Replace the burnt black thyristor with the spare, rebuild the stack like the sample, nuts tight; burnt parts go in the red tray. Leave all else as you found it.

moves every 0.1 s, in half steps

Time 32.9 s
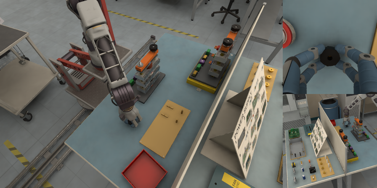C555 R467683339500600500582500443019t519483646i518518645m482517645r482482645e440558404

Rt499488501i500512501m500512501r500489501
Rm500512501
Rt500495501i500506501m500507501r500494501
R500498500t500499500i500501500r500498500
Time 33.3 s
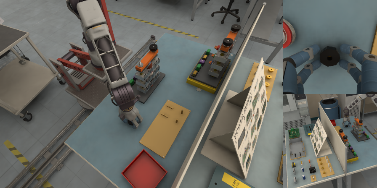C555 R467683339500600500582500443041t518472647i518529646m482528646r482472646e440558404

R502486501
R502470501i500499500
R501438503500510500500
R502404505500526500500
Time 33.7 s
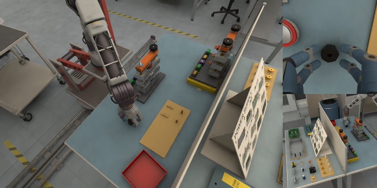C555 R468677340500600500581500441040t518472647i518528646m482528647r482472646e438556407

R506380513500546500500
R510374523500562500500
R518374535500576500500
R522378548500584500500
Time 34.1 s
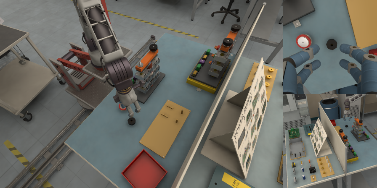C555 R470652344500600500551500414040t518472647i518528646m482528647r482472646e434547421

R526386558502592501500
R531390568502600501500
R535400579502606501500
R539406587500608500500
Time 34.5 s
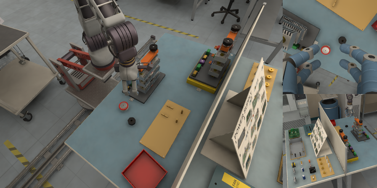C555 R476629358500600500485500401040t518472647i518528646m482528647r482472646e430541436

R541418592500608500500
R543426597501606498500
R545438602503604499500
R547446607503604499500
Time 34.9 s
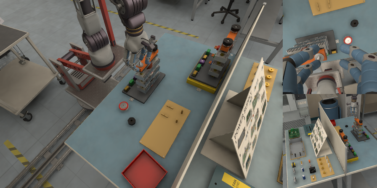C555 R485614377500600499422500438040t518472647i518528646m482528647r482472646e425538449

R550460613502600501500
R552472618502594501500
R552500613503584499500
R546528605503574499500
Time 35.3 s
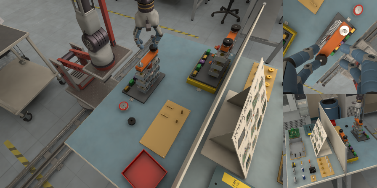C555 R496608400500600499400500498040t518472647i518528646m482528647r482472646e421537457

R535556579502558501500
R519570544500540500500
R507566516501524498500t500504500i500496500m500496500r500503500
R501548503t500507500i500493500m500493500r500507500
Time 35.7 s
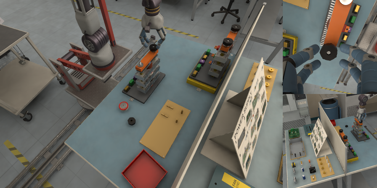C555 R500620411500600499404500529039t519473647i518527646m482528647r482472646e421537458

R501528498t500510500i500490500m500490500r500510500
Rt500505500i500495500m500495500r500510500
R500502500500500500500t500505500i500495500m500495500r500504500
Rt500501500i500499500m500498500
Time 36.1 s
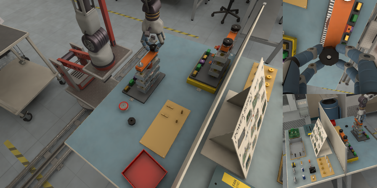C555 R501624411500600500405500530023t519480647i518519647m482520647r482481647e422537458

Rt500512495i500484494m500484494r500514494
R500500500500468500500t500518492i500475489m500476489r500524489
R500500500500420500500t500522490i500472486m500473486r500528486
R500498500500386500500t499521490i500472486m500475487r500528486
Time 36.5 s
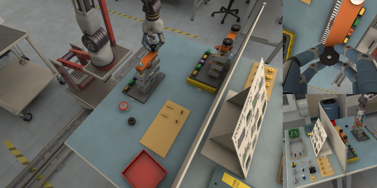C555 R501624411500600500400500506014t520485645i518515645m482512644r482484645e422537458

R500496500500374500500t498520490i500469483m500475486r500530484
R500496500500370500500t498520490m500474486r500531484
R500498500500370500500t498519491i500472485m500476487r500527486
R499498502501372498500t498517492i500474487m500478489r500525488
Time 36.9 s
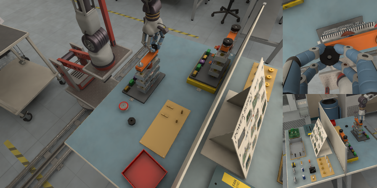C555 R501624411500600500432499426014t520485645i518515645m482512644r482486645e422537457

R499498502501372498500t498516493i500475488m500479490r500523489
R499498502500372500500t498515493i500476488m500480490r500522489
R499498502500372500500i501477489m501481491r501521490
R499498502500372500500t498514494m501482491r501520491
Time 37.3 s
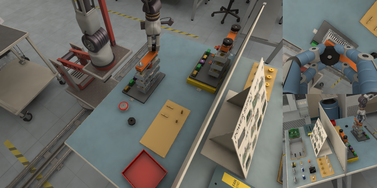C555 R501624411500600499515499401014t520485645i518516645m482513645r482486645e422537457

R499498504500372500500i501478490m501482491r501520491
R499498504500372500500i501478490m501482491r501519491
R499498504502372501500t498513494i501478490m501481491r501519491
R499498504502372501500i501478490m501481491r501518492
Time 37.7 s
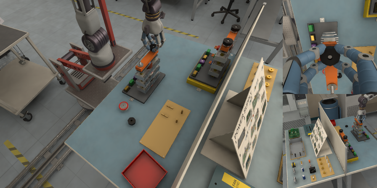C555 R501624411500600499587499450014t520486645i518516645m482514645r482486645e422537458

R499498504500372500500i501478490m501481491r501518492
R499498504500372500500
R499498504499372502500i501477489m501481491r501518491
R496498505499372502500i501477489m501481491r501518491
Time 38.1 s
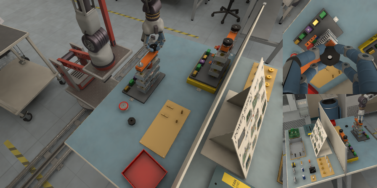C555 R501624411501600500597500526014t519486645i518516645m482513645r482486645e422537457

R496498505500372500500i501477489m501481491r501518491
R496498505502372501500i501477489m501481491r501519491
R497498503499372502500i501477489m501481491r501520491
R495498502499372502500t498514494i501476489m501480491r501520491
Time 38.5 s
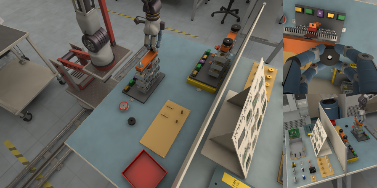C555 R501624411500600500529500596014t519485645i518515645m482513645r482486645e422537457

R495498502500372500500t499514494i501477489m501481491r501520491
R495498502500372500500t499507497i501489496m501491496r501510496
R496498500500374500500t500501500i500501500m500501500r500501500
R496498500499404502500t500499500r500500499
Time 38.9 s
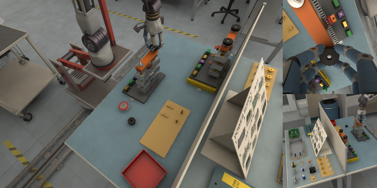C555 R501624411500600500444500583016t520484646i518516645m482513645r482484645e422537458

R498498499500452500500i500501500m500501500r500500499
R497498501500486500500i500501500m500501500
Rt499499500i500501500m500502500r500500499
R498500499t499495500i500505500m500507500r500496500
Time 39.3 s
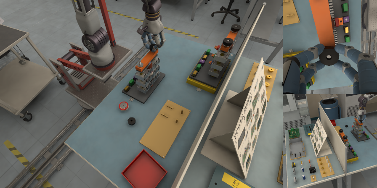C555 R501624411500600500427500569019t520482646i518518646m482515645r482482645e422537458

Rt499489500i500509501m500513501r500491501
Rt499488500i500509501m500513501r500489501
Rt499493500m500508501r500492501
R500500500500502500500t500499501m500503501r500497501
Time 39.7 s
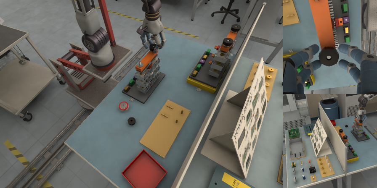C555 R501624411500600500427500569039t519471646i518526646m482527646r482472646e422537458

R500500500500536500500
R503500499500584500500t500501500i500501500
R503500499500616500500
R500500500500626500500
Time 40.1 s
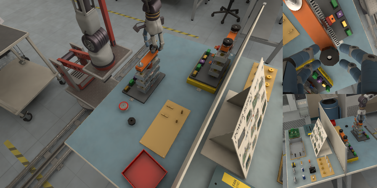C555 R501624411500600500457500590039t519472647i518527647m482528647r482472647e422537458

R500500500500628500500
R500500500500628500500
R500500500502628501500
R500500500502628501500
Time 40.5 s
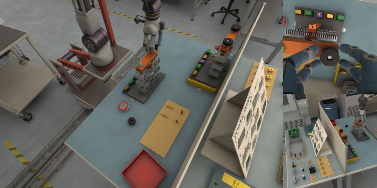C555 R501624411500600500554500584040t518472646i518527647m482528647r482472647e422537458

R500500500500628500500
R500500500500626500500
R500500500500626500500
R500500500500628500500
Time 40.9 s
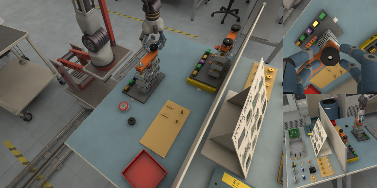C555 R501624411500600500599500511040t518472646i518527647m482528647r482472647e422537457

R500498500500628500500
R500500500500628500500
R500500500500628500500
R500500500500628500500
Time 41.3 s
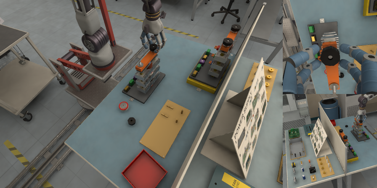C555 R501624411500600500570500429040t518472646i518527647m482528647r482472647e422537458

R500500500500628500500
R500500500500628500500
R500500500500626500500
R500500500500626500500
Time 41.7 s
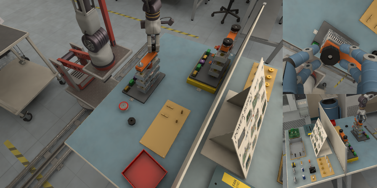C555 R501624411500600500488500401040t518472646i518527647m482528647r482472647e422537458

R500500500500628500500
R500500500500628500500i500499500m500499500r500501500
R500500500500628500500t500503500i500496500m500496500r500505500
R500500500500626500500t500507500i500493500m500492500r500508500
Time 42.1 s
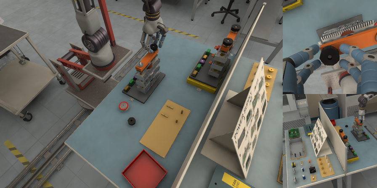C555 R501624411500600500415500447038t518472646i518527647m482527647r482473647e422537457

R500500500500592500500t500510500i500490500m500490500r500511500
R500500500500542500500t500509500i500495500m500495500r500506500
R500500500500476500500t500504500i500495500m500495500r500506500
R500500500500416500500i500497499m500497499r500504499
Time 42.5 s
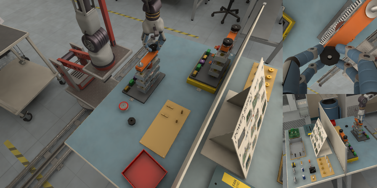C555 R501624411500600500402500478022t519481647i518519647m482519647r482481647e422537457

R499500502500382500500t500509496i500484494m500484494r500517493
R499500502500374500500t500517492i500474488m500474488r500527487
R500500500500372500500t500521490i500469484m500470485r500531483
R500498500500372500500t499521490i500468482m500471484r500532482
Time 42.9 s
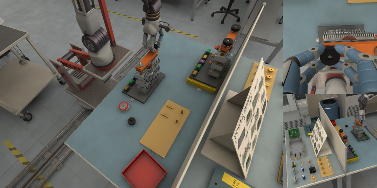C555 R501624411500600500452500412016t519485645i518516646m482514645r482485646e422537457

R500498500501372498500i500467482m500471484r500533482
R500498500501372498500t499518491i500469484m500472485r500532483
R500498500500372500500t499517492i500470485m500473486r500530484
R499498502500372500500t499516492i500471485m500474486r500529485
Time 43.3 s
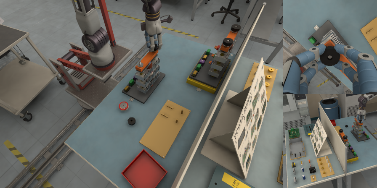C555 R501624411500600500539500408015t519486645i518516645m482514645r482485646e422537457

R499498502500372500500i500472486m500475487r500528486
R499498502500372500500
R499498502500372500500
R499498502500372500500
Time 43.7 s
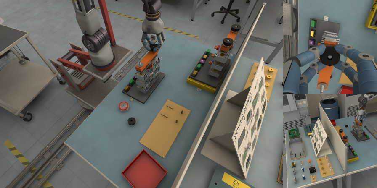C555 R501624411500600499596500473015t519486645i518516645m482514645r482485646e422537457

R499498502500372500500
R499498502500372500500
R499498502502372501500
R499498502500372500500
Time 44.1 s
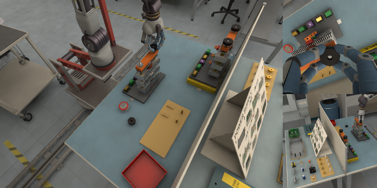C555 R501624411500600500581500559015t519486645i518516645m482514645r482485646e422537457

R499498502500372500500t499515493r500527486
R497498503500372500500
R497498501499372502500
R497498501500372500500t499514494i500474488m500478490r500525488
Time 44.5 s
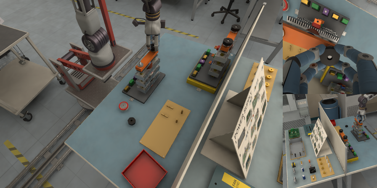C555 R501624411500600500505500600015t519485645i518516645m482514645r482485646e422537457

R497498501500372500500t500506498i500488496m500490496r500512496
R497498501500374500500t500500499i500500501m500500501r500501500
R497498501500408500500t500499500i500501500m500501500r500499500
R498498499500456500500
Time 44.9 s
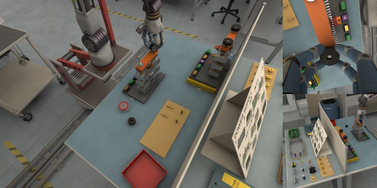C555 R501623411500600500431500572018t520483645i518517646m482515646r482482647e422537457

Rt500500499i500501499m500501499r500500499
Rt500499499i500502499m500502499r500500499
Rt499494500i500506500m500507500r500494500
Rt499489501i500510500m500513501r500490500
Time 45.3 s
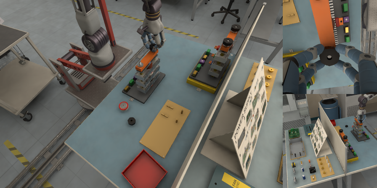C555 R501623411500600500427500569023t520481645i518520645m482517645r482480646e422537457

R500500500t499489502i500508501m500514501r500489500
Rt499494501m500508501r500494500
R500500500500502500500t500499501m500502501
R500500500500536500500r500501500
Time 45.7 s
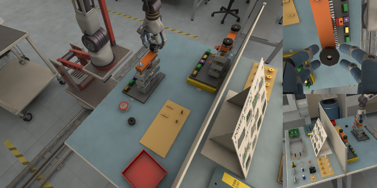C555 R501623411500600500428500569040t518472646i518527646m482529646r482471646e422537457

R500500500500584500500
R500500500500616500500
R500500500500626500500
R500500500500628500500
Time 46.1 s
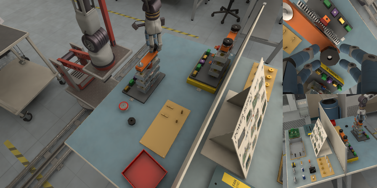C555 R501623411500600500489500599039t519472647i518527646m482528647r482472646e422537458

R500500500500628500500
R500500500502628501500
R500500500502628501500
R500500500500628500500
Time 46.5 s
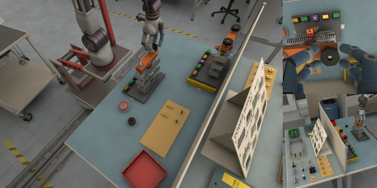C555 R501623411500600500571500570039t519472647i518527646m482528647r482472646e422537458

R500500500500626500500
R500500500500626500500
R500500500502628501500
R500500500500628500500
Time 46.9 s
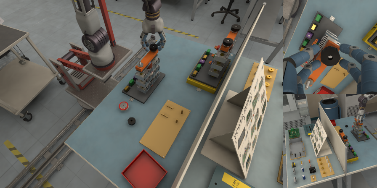C555 R501623411500600500599500488039t519472647i518527646m482528647r482472646e422537458

R500500500500628500500
R500500500500628500500
R500500500500628500500
R500500500500628500500
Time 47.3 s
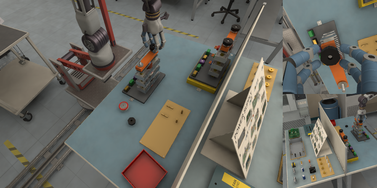C555 R501623411500600500553500415039t519472647i518527646m482528647r482472646e422537458

R500500500500626500500
R500500500500626500500
R500500500500628500500
R500500500500628500500
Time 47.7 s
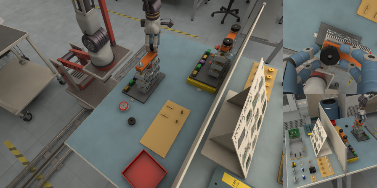C555 R501623411500600500467500406039t519472647i518527646m482528647r482472646e422537458

R500500500500628500500t500501500m500499500
R500500500500628500500t500505500i500496500m500495500r500503500
R500500500500626500500t500508500i500493500m500492500r500507500
R500500500500592500500t500510500i500490500m500489500r500510500
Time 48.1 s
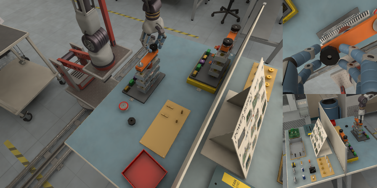C555 R501623411500600500406500467032t519477647i518525646m482524647r482474646e422537458

Rt500505500i500495500m500494500r500510500
R500500500500476500500t500501500i500495500m500495500r500504500
R500500500500418500500t500503499m500497499
R500500500500382500500t500515494i500480492m500479491r500518492
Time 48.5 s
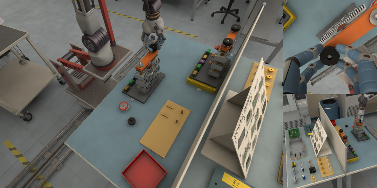C555 R501623411500600500408500461023t519480647i518519647m482519647r482480647e422537457

R500500500500372500500t500523489i500470485m500469484r500530485
R500500500500372500500t499524489i500468483m500468483r500532484
R500498500500372500500t499523489i500468483m500468482r500531484
R500498500500372500500t498523489i500468483
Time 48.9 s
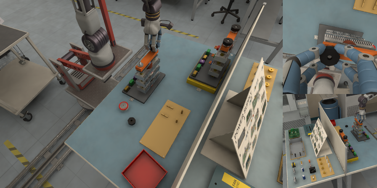C555 R501624411500600500473500404016t520485645i518517646m482515645r482485645e422537457

R500498500500372500500t498521490i500469484m500470484r500528485
R499498502501372498500t498519491i500471486m500472486r500526487
R499498502500372500500t498518492i500472487m500473487r500524488
R499498502500372500500t498517492i500473487m500474487r500523489
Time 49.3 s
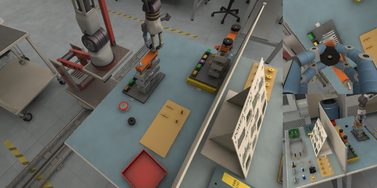C555 R501624411500600500558500419016t520486645i518517646m482515645r482486645e422537458

R499498502500372500500i500474488m500475488r500522490
R499498502500372500500t498516493i500475489m500476489r500521490
R499498502500372500500
R499498502500372500500t498515493i500476489m500477489r500521491
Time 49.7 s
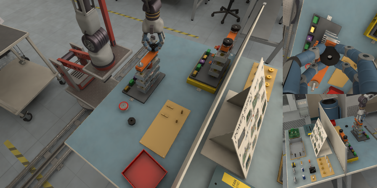C555 R501623411500600499600500495016t520485645i518517646m482515646r482485645e422537458

R499498502500372500500r500520491
R499498502499372502500t498515494i500477490m500478490
R499498502499372502500
R497498501500372500500r500519491
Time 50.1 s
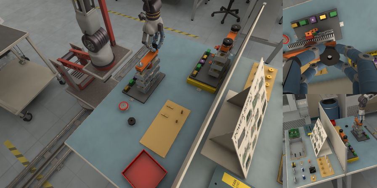C555 R501623411500600499566500575016t520485646i518517646m482515646r482485645e422537457

R497498501500372500500t498514494i500478491r500519492
R497498501500372500500i500479491m500480491r500518492
R497498501500372500500
R497498501500372500500t499510495i500484493m500485493r500514494
